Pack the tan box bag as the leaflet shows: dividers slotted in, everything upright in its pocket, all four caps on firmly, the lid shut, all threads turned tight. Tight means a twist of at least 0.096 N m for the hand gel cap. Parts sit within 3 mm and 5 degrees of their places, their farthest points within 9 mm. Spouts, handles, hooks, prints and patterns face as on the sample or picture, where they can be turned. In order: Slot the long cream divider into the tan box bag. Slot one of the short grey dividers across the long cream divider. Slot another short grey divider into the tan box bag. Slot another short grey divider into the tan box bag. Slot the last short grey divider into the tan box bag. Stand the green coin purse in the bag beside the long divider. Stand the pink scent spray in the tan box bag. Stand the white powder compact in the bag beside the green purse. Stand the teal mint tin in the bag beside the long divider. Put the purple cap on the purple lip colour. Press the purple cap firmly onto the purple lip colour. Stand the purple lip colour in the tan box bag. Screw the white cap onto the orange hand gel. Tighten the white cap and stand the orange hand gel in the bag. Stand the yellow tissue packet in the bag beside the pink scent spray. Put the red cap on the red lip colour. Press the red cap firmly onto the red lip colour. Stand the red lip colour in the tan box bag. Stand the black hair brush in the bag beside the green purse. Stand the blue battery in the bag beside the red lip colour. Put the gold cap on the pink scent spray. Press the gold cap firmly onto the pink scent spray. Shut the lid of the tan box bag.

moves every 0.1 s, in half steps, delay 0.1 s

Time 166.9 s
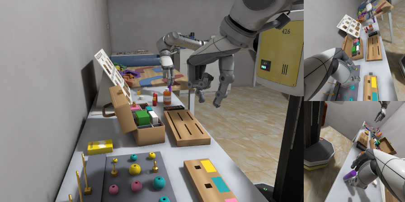C518 R523570548500600501507501400032t515527635i526575635m507574635r489543571e598529603 L532538365500600499563500422013t515470634i516429636m507453579r489457571e623468306

Rt501503500i500498500m500498500
Rt501507500i500494500m500494500
Rt502510500i500491500m500491500
Rt501505500i500490500m500495500
Rt501505500i500494500m500494500
Rt500503499i499499499m500498499
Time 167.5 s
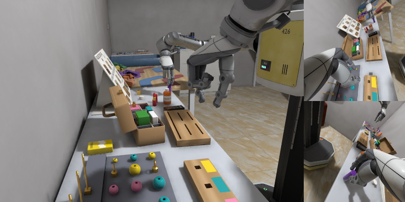C518 R523570547500600501507501400016t516534635i526566636m507567636r489543571e598529603 L532538365500600499563500422013t515470634i516429636m507453579r489457571e623468306

Rt501511497i499498499m500495498r500500498
Rt502517494i499494497m500493496r500500497
Rt502517494i499492497m500492496r500500497
Rt501516495i498491497m500491496r500500497
R502496498t501515495m499490496r500500497
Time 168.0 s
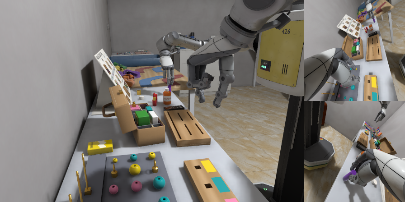C518 R523570548500600501507501400012t516537634i526565635m507566635r489543568e598529603 L532538365500600499563500422013t515470634i516429636m507453579r489457571e623468306

R502486498t501516495r500500497
R502474500t501516495r500501497
R502468500t501516495r500501497
R504470501t501516495m500491497r500501497
R502482498t501516495r500501497
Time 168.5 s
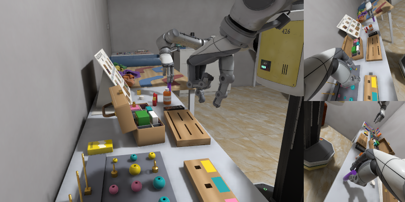C518 R523565547499600501507501400012t516537634i525565635m506566635r489544563e597526604 L532538365500600499563500422013t515470634i516429636m507453579r489457571e623468306

R502492498t501516495i499492498
Rt501516495r500501498
R502498500t500516495m500491496r500502499
Rt500516495
Rt500516495
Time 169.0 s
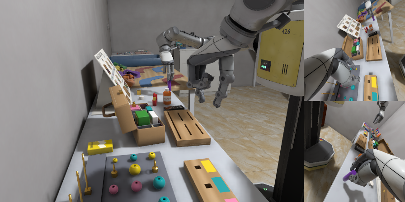C518 R523563547500600501507501400012t516537634i526564635m506566636r489546560e597526604 L532538365500600499563500422013t515470634i516429636m507453579r489457571e623468306

R503496496t500516495
R501478484t500516494
R498458467t500516494
R491446435t500516495
R488444408500502500500t500516495
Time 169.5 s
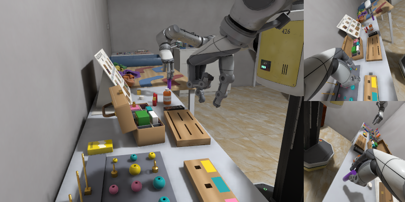C518 R522558543500600501507501400012t516537634i526564635m506566636r489547560e592523603 L533538365500600499563500422013t515470634i516429636m507453579r489457571e623468306

R487446392498508502500t500516495
R487450384498512502500t500516495
R487454380498516502500t500516495
R486458377498520502500t499516495
R486462377498522502500t499516495
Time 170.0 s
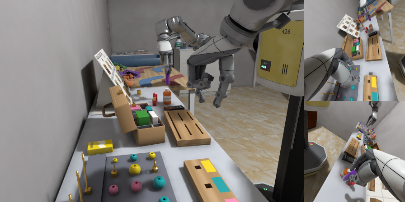C518 R518545514499600501497501400012t516537634i526564635m506566636r489547560e572522595 L532538365500600499563500422013t515470634i516429636m507453579r489457571e623468306

R484464377496522501500t499516495
R484468377495520503500t499516495
R486472376497522504500t499516495
R486474374498522502500t499516495
R486476374496522501500t499516495
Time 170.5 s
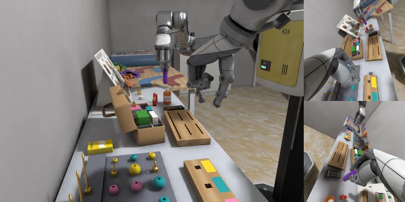C518 R513537482499600501478501402012t516537634i526564635m506565636r489547560e547523576 L532538365500600499563500422013t515470634i516429636m507453579r489457571e623468306

R484482373495524503500t499516495
R484486373497524504500t499516495
R484490373497524504500t499516495
R484496373497526504500t499516495e439510375
R484504373498526502500t499516495
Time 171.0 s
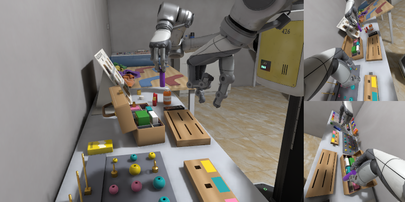C518 R509534452498600500460499408012t516537634i526564635m506566636r489547560e531523553 L532538365500600499563500422013t515470634i516429636m507453579r489457571e623468306

R486514376498528502500t498516495
R485528379495530503500t498516495
R488542388495530503500t498516495
R490556411497526504500t498516495
R493566438497522504500t498516495
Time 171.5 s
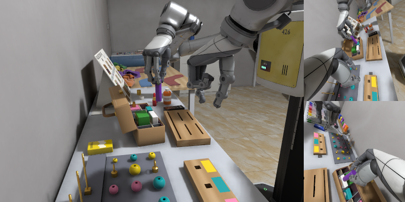C518 R505539420498600499438498421012t516537634i526564635m506565636r489547560e521526522 L533538365500600500563500422013t515470634i516429636m507453579r489457571e623468306

R496564465497516504500t498516495
R501552486498508502500t498516495
R501528496t498516495
R502510500t498516495
Rt498516495
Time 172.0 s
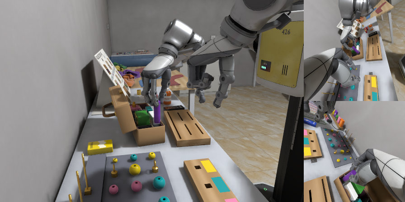C518 R503553410497600499430497429012t516537634i526564635m506565636r489547560e523534513 L533538365500600500563500422013t515470634i516429636m507453579r489457571e623468306

Rt498516495
Rt498516495
Rt497516495
Rt497516495
Rt497516495
R501498504t497516495
Rt497516495
Rt497516495
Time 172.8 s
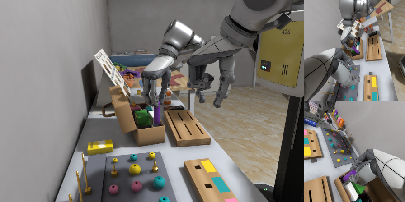C518 R503553410497600498430496429012t516537634i526564635m506565636r489547560e523535513 L533538365500600500563500422013t515470634i516429636m507453579r489457571e623468306

Rt497516495
Rt497516495
Rt497516495
R499500504t497516495
R499506504496502497500t497516494i499493497
R499512504t497516494
R499516504498500498500t496516495
R502522502t496515495
R502530502t496515495
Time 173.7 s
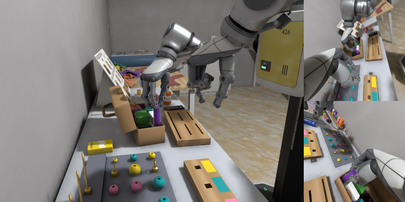C518 R503557411498600497429497429012t516537634i526564635m506565636r489547560e524538514 L533538365500600500563500422013t515470634i516429636m507453579r489457571e623468306

R502536502t496516495
R502538502t496516495
R502532502t496516495
R502526502t496516494
R504520503t496516494
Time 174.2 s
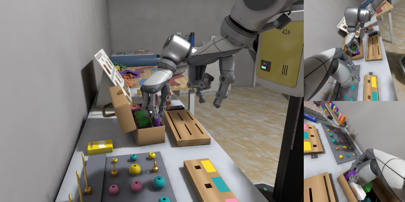C518 R503566411498600497429497429012t516537634i526564635m506565635r489547560e526543515 L533538365500600500563500422013t515470634i516429636m507453579r489457571e623468306

R504516503t496516494
R502508502t496515495
Rt496515495
Rt496515495m500491496
Rt496515495
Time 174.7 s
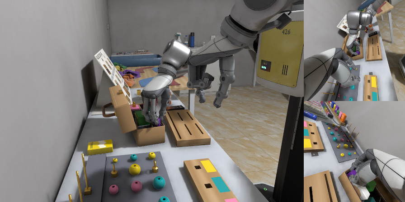C518 R503569411498600497429497429012t516537634i526564635m506565635r489547560e527545516 L533538365500600500563500422013t515470634i516429636m507453579r489457571e623468306

Rt496515495
Rt496515495i498494498
Rt495515495
Rt498508498i499497499m500495498
Rt500501500i501500500m500499500
Rt500499500m500501500
Ri500501500
Rm500501500
Rt500499500i500502500m500501500
Rt499496500i500505500m500506500
Rt499494500i500506500m500506500r500498505
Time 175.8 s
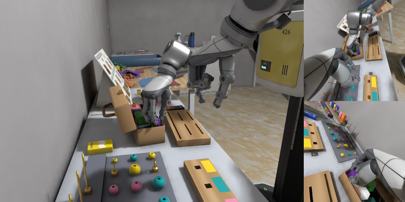C518 R503569411498600497429497429017t516534634i526567635m506568636r489547560e527545516 L533538365500600500563500422013t515470634i516429636m507453579r489457571e623468306

Rt499496500m500504500
Rr500499506
Rm500499500r500499506
Rr500499505
Rr500499504
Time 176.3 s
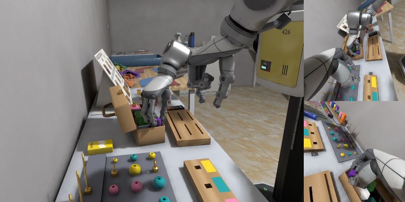C518 R503569411498600497429497429027t515529634i526572635m506572636r489544569e527545516 L533538365500600500563500422013t515470634i516429636m507453579r489457571e623468306

Ri499500500
hold
R502488502
R502468502
R501452506500496500500t499497500i500504500m501504500
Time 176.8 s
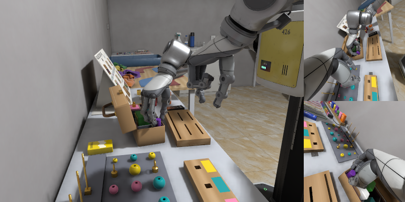C518 R503566411498600497429497429027t515529634i525572635m506572636r489544571e526544515 L532538365500600500563500422013t515470634i516429636m507453579r489457571e623468306

R499448516500488500500t499495500i500505501m501506500
R495456540500474500500m500505500
R492466568502462500500i500502500
R487476593502454500500
R484484609500452500500
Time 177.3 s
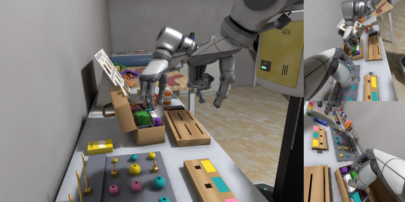C518 R501557420498600498446497416037t514524634i525577636m507577636r489544571e525537524 L532538365500600500563500422013t515470634i516429636m507453579r489457571e623468306

R483490619500452500500
R482496623502454500500
R482500623502456500500
R482506623502458498500
R482508623502458498500
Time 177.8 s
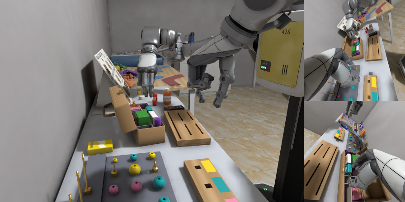C518 R497555451498600498485498401037t514524634i525577635m507578636r489544571e532530552 L533538365500600500563500422013t515470634i516429636m507453579r489457571e623468306

R481510625502458498500
R482512623502460498500
R482514623502460498500
R482518621502460498500
R482518621502458498500
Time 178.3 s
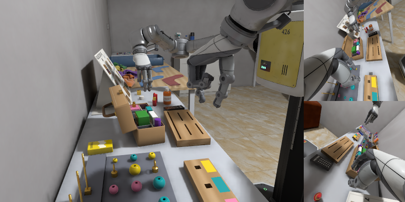C518 R491559485498600498525499403037t514524634i525577635m507578636r489544571e542525570 L533538365500600500563500422013t515470634i516429636m507453579r489457571e623468306

R482522621502458498500
R482526621502456498500
R483530619504454499500
R483534615504452499500
R486536599504454499500e486488487
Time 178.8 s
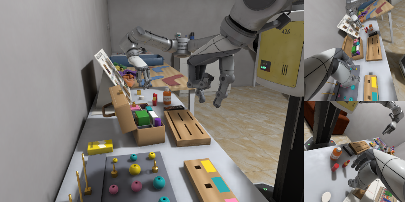C518 R486566516499600498561499421037t514524634i525577635m507578636r489544571e544525573 L533538365500600500563500422013t515470634i516429636m507453579r489457571e623468306

R490534577504460501500e484474489
R494532556504468501500e484470489
R498532536504476501500e482476487
R498524520502484500500e486486487
R501510508e490500490
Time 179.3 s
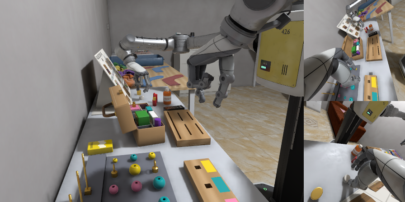C518 R484575529500600499580500440037t514524634i525577635m507578636r489544571e542519571 L533538365500600500563500422013t515470634i516429636m507453579r489457571e623468306

Re497502495
hold
hold
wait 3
R502500498
hold
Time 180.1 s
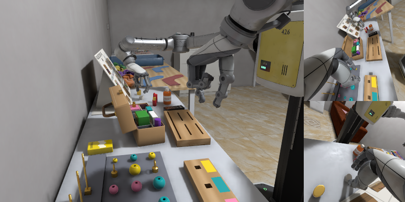C518 R484575529500600499580500440037t514524634i525577635m507578636r489544571e542519571 L532538365500600500563500422013t515470634i516429636m507453579r489457571e623468306

hold
hold
R500516498
R499534496502500498500
R498542498
R500534500
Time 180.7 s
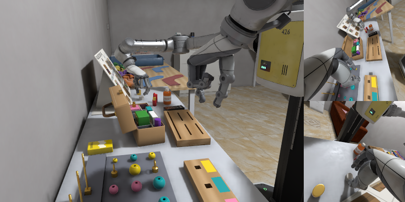C518 R484579529500600500580500440037t514524634i525577635m507578636r489544571e541521570 L533538365500600500563500422013t515470634i516429636m507453579r489457571e623468306

R502520500
hold
hold
Rt500503500i500499500m500498500
R502498500t501506500i500495500m500494500
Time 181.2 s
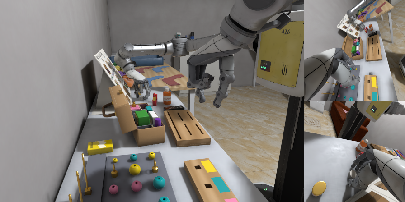C518 R483584529500600501580500440036t514525634i525577635m507577636r489544571e541524569 L533538365500600500563500422013t515470634i516429636m507453579r489457571e623468306

Rt501509500i500492500m500491500
Rt502510500i500490500m500490500
Rt502509500i500489500m500494500
Rt500500499i500499500m500499500
Rt501510496i499497498m500495497r500500499
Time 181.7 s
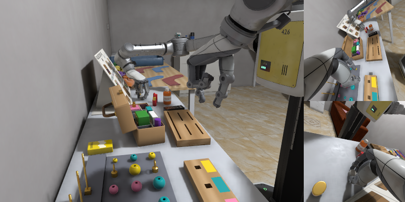C518 R483584529500600501580500440020t515532635i526568636m507568636r489544571e541524569 L533538365500600500563500422013t515470634i516429636m507453579r489457571e623468306

Rt502521492i498492496m500491495r500500497
Rt503527490i498488495m500487494
Rt502525491i498487496r500500497
R502496500t502524491r500500497
R502486500t502524491m499488495r500500497
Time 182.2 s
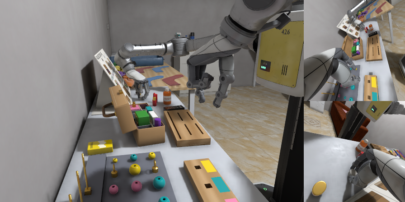C518 R483584529500600501580500440017t516534633i525568635m507567635r489544567e541524569 L532538365500600500563500422013t515470634i516429636m507453579r489457571e623468306

R502474500t502525491r500500497
R502468500t502524491r500501497
R502470498t502524491r500501497
R502482498t502524491r500501497
Rt502524491
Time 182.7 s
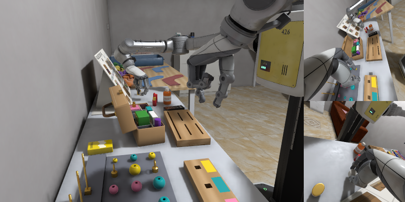C518 R483578528500600500580500440017t516534633i525568635m507567635r489545563e541521570 L533538365500600500563500422013t515470634i516429636m507453579r489457571e623468306

Rt502524491r500501498
Rt502524491
Rt502524491r500501499
Rt502524491
R504494501500498500500t502524491
R506482499500488500500t502524492e489478492
R509466496500478500500t502524492e486464489
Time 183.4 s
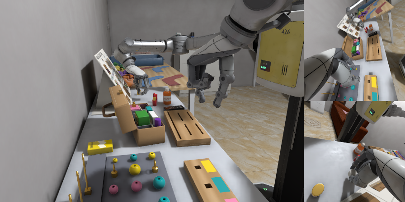C518 R484577529501600501581500441017t516534633i525568635m507567635r489546560e541521570 L532538365500600500563500422013t515470634i516429636m507453579r489457571e623468306

R516456491500466500500t502524491e484452487
R523454486498458500500t502524491e482448485
R530456481498452498500t502524491e484442485
R536460480500450498500t502524491e489444484
R538462479500448498500t502524491e489446484
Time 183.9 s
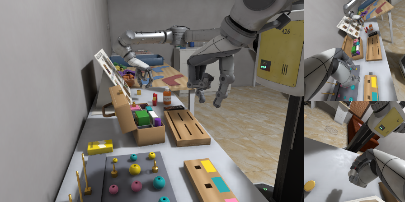C518 R490566525501600500598499478017t516534634i525568635m507567635r489546560e538505568 L533538365500600500563500422013t515470634i516429636m507453579r489457571e623468306

R539464477498448498500t502524491e489446482
R541468477498450498500t502524491e495446485
R543472475498450498500t502524491e495446483
R543476475498448498500t502524491e494446479
R541476475498448498500t502524491e494446477
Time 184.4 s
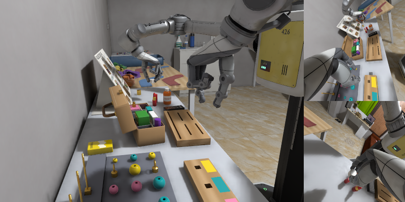C518 R500558518502600499597498525017t516534634i525568635m507567635r489546560e537490564 L533538365500600500563500422013t515470634i516429636m507453579r489457571e623468306

R541480475498450498500t502524491e496448477
R541486475498450500500t502524491e496454477
R541490477498450500500t502524491e495472481
R540494479498450498500t502524491e495486485
R536500480498450498500t502524491
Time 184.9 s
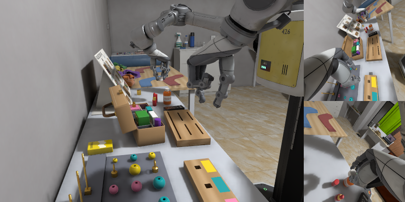C518 R511555512503600499575498566017t516534634i525568635m507567635r489546560e537479561 L533538365500600500563500422013t515470634i516429636m507453579r489457571e623468306

R534506482498450500500t501524491e493492484
R527512485498456500500t501524491e493484481
R521514487498462498500t501524491e493492484
R514520492498472498500t501524491e493508495
R509522497498480500500t501524491e493512495
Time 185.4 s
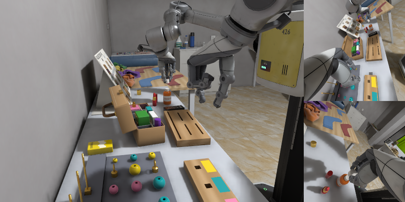C518 R517558508504600499546499589017t516534634i525568635m507567635r489546560e536478558 L533538365500600500563500422013t515470634i516429636m507453579r489457571e623468306

R506516501498488502500t501524491e496508497
R504504501t501524491e497506495
R504498501500500500500t501524491
Rt501524491
Rt501524491
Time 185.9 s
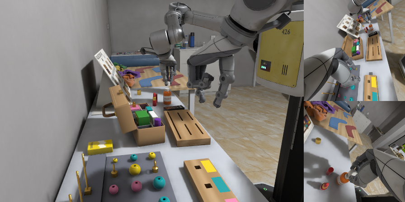C518 R517560507504600499541499591017t516534634i525568635m507567635r489546560e536479558 L533538365500600500563500422013t515470634i516429636m507453579r489457571e623468306

Rt501524491
Rt501524491
Rt501524491
R502500502t501524491
R499500504t501524491
Rt501524491
Rt501524491
Rt501524491
Rt501524491
R504502501502500502500t501524491
R504506499503500505500t501524491
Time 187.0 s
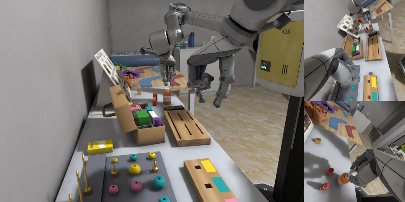C518 R517560508504600499541499591017t516534634i525568635m507567635r489546560e536479558 L533538365500600500563500422013t515470634i516429636m507453579r489457571e623468306

R502510498503500507500t501524491
R502510498503500509500t501524491
R502510498503500507500t501524491
R502510500t501524491
R502510502t501524491
